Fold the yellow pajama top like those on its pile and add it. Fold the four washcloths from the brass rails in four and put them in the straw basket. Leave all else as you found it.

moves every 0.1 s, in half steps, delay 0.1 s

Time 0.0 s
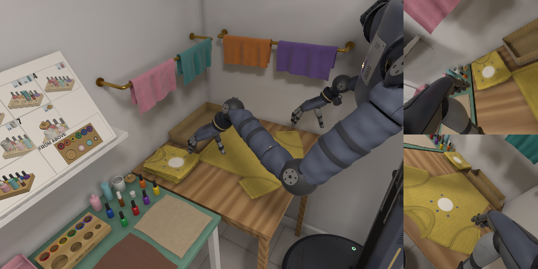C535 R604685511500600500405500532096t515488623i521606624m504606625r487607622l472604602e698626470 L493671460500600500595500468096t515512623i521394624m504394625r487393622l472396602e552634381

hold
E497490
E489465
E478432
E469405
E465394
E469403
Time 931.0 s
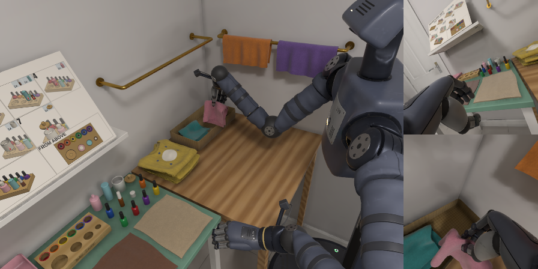C535 R505673554480598502524503597004t517532625i527549625m504552627r487547621l472549610e562673492 L504694381456584532586550488033t515478624i521429625m504429625r488428622l472426609e562629293

R526504451505472495500
R526504453505472495500
R529504456505472495500
R529504458505472495500
R532504462505472495500
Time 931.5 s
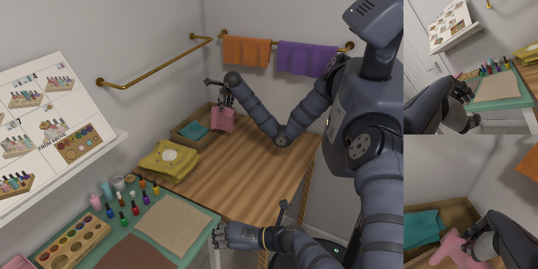C535 R512674542484599503499497600004t518532625i527549625m504551627r487547621l472549610e572681486 L504694381456584532586550488033t515478624i521429625m504429625r488428622l472426609e562629293

R537504465505474495500
R539508469503476495500
R539512469503476495500
R539514469506476497500e558522494
R539516469506478497500e562520493
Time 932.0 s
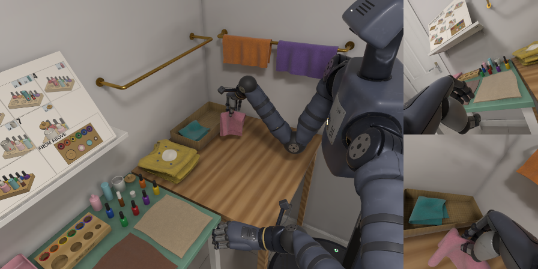C535 R522676532487599504475493597003t519532625i527549625m504551626r487547621l472549610e584688483 L504694381456584532586550488033t515478624i521429625m504429625r488428622l472426609e562629293

R536518472503480495500e558516492
R532516474503482495500
R525514481504486497500
R520510488502490498500
R511504494500494498500
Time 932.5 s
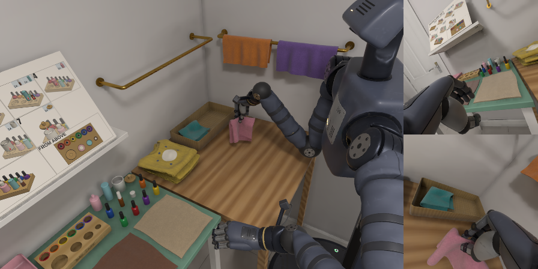C535 R531680525489599507459489590003t519532625i527549625m504550626r487547621l472549610e599692481 L504694381456584532586550488033t515478624i521429625m504429625r488428622l472426609e562629293

hold
hold
hold
R500500500
hold
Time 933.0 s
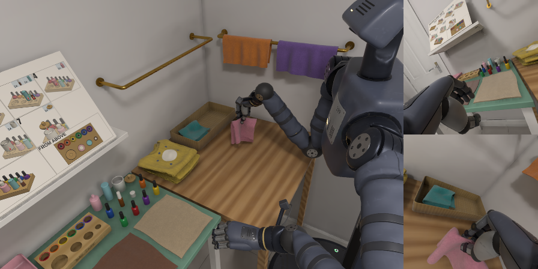C535 R532680525490599506456490589003t519532625i527549625m504550626r487547621l472549610e601692480 L504694381456584532586550488033t515478624i521429625m504429625r488428622l472426609e562629293

hold
hold
hold
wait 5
R500508500e510502509
R500516502e517502515
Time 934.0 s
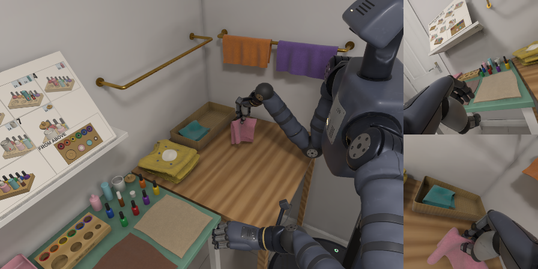C535 R532680525490599506456490589003t519532625i527549625m504550626r487547621l472549610e601692480 L504694381456584532586550488033t515478624i521429625m504429625r488428622l472426609e562629293

R501522504498498498500e523502527
R499526504494498499500e524500534
R497530507494500499500e525498538
R495530509495500497500e523496541
R494526515495500497500e516494544
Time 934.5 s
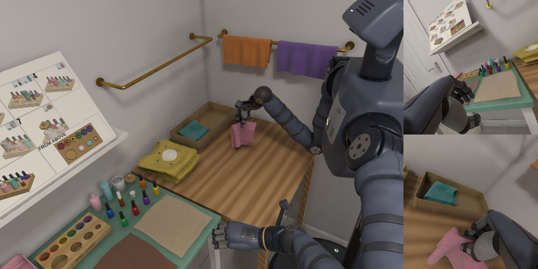C535 R532686525490599504456492589003t519532625i527549625m504550626r487547621l472549610e607693487 L504694381456584532586550488033t515478624i521429625m504429625r488428622l472426609e562629293

R493522519493500495500e510492547
R493520528493500495500e505490550
R492518534493500495500e499492539
R490516536493500497500e492494526
R490514534493498497500
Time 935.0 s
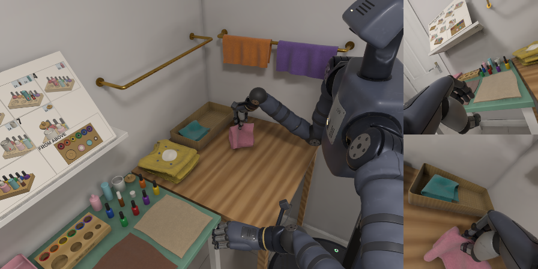C535 R530692530494600499456499590003t519531625i527549625m504550626r487547621l472549610e609691499 L504694381456584532586550488033t515478624i521429625m504429625r488428622l472426609e562629293

R494516534495496495500
R495518531497494496500
R495518531497494496500
R495516531495494497500
R496516533495492497500
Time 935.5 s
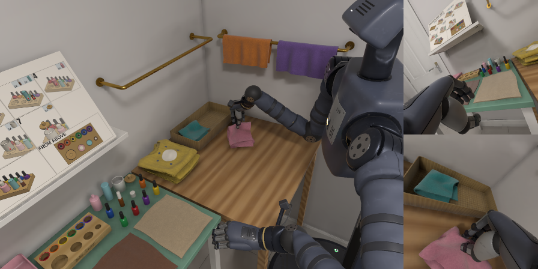C535 R528697540499600493453505588003t519531625i527549625m504550626r487547621l472549610e607689504 L504694381456584532586550488033t515478624i521429625m504429625r488428622l472426609e562629293

R498518533497492496500
R498516533497492496500
R497516531498492498500
R497516531498490498500
R500516533500490500500
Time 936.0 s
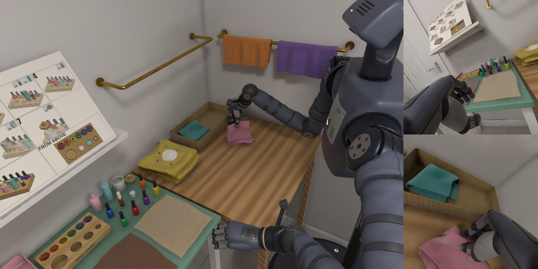C535 R527702548502599490447510584003t519531625i527549625m504550626r487547621l472549610e607687509 L504694381456584532586550488033t515478624i521429625m504429625r488428622l472426609e562629293

R498514533500490500500
R499514531500488500500
R499512531500488500500
R500512526500490500500
R499510520500492502500
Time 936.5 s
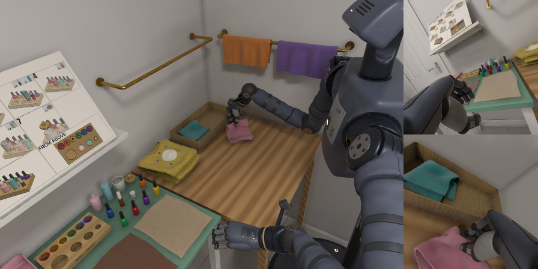C535 R527706557504599490439511579003t519531625i527549625m504550626r487547621l472549610e608685513 L504694381456584532586550488033t515478624i521429625m504429625r488428622l472426609e562629293

R498506514500494502500
hold
R500500502
hold
hold
hold
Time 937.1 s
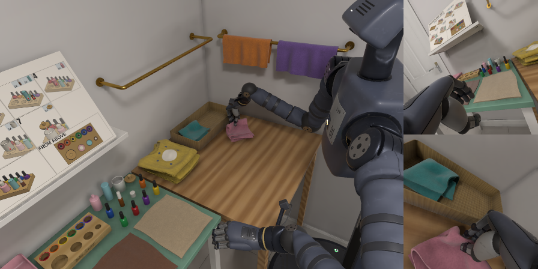C535 R527707560504599490436510576003t520531625i527549625m504549626r487547621l472549610e609685515 L504694381456584532586550488033t515478624i521429625m504429625r488428622l472426609e562629293

Re487506484
Re472514464
Re464516453
Re469510463
hold
